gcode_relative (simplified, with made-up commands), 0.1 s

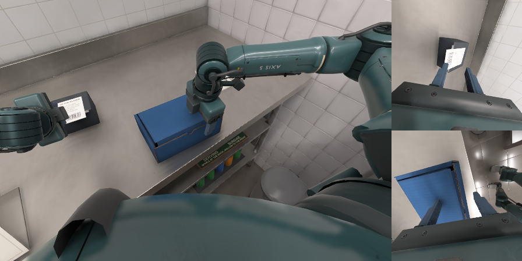R 426 -194 103, 17 2 -99, -98 -13 -17, 76. L 574 176 143, 81 5 -59, 59 3 81, 41. Base. Head -24 51. Camera 98 -31 508, 57 -26 -78, -41 -91 0

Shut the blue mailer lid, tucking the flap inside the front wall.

T1 G91 G1 X0.2 Y0.6 Z-3.8 A-0.4 B1.8 C0.0 S75.9
